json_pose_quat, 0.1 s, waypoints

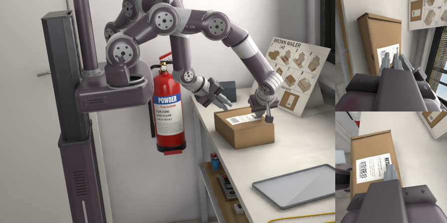R 526 -43 94, 0 72 -70, 100 6 7, 0. L 414 -12 133, 70 26 -67, 71 -15 69, 12. Base. Camera 56 -1713 676, 8 95 -30, 99 -11 -10
{"right": {"position": [0.526, -0.043, 0.094], "rotation": [0.262, -0.621, -0.680, -0.289], "gripper": 0.000}, "left": {"position": [0.414, -0.012, 0.133], "rotation": [0.163, 0.660, 0.631, 0.375], "gripper": 0.012}, "base": [0.000, 0.000, 0.000]}

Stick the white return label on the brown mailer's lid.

{"right": {"position": [0.525, -0.043, 0.089], "rotation": [0.259, -0.625, -0.681, -0.280]}, "left": {"position": [0.425, 0.017, 0.133], "rotation": [0.211, 0.737, 0.565, 0.307], "gripper": 0.009}}
